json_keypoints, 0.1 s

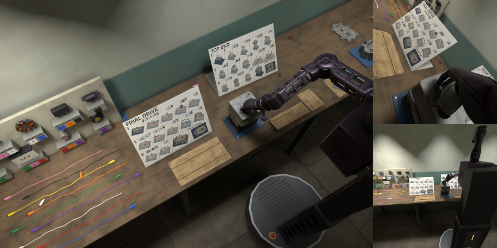R 453 137 194, 1 0 -100, 87 49 1, 1, tips 13 30 90, 16 49 93, 6 38 52, -8 35 47, -18 35 42. Base. Camera -43 695 1407, 44 -19 -88, -49 -87 -5
{"arm": {"points": [452.3, 137.0, 314.0, 444.0, 132.2, 193.9, 462.1, 142.5, 194.0], "thumb": [12.7, 29.7, 90.3], "index": [16.0, 48.5, 92.6], "middle": [5.5, 37.8, 52.4], "ring": [-8.1, 35.4, 47.1], "little": [-18.3, 35.0, 42.4]}, "base": [0.0, 0.0, 0.000]}

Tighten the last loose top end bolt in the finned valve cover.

{"arm": {"points": [452.2, 137.0, 312.6, 440.2, 129.8, 192.5, 465.4, 144.1, 192.6], "thumb": [12.7, 21.7, 90.2], "index": [14.5, 56.2, 92.1], "middle": [5.5, 37.4, 52.7], "ring": [-8.2, 35.1, 47.3], "little": [-18.1, 35.1, 42.4]}, "base": [-0.1, 0.1, 0.000]}
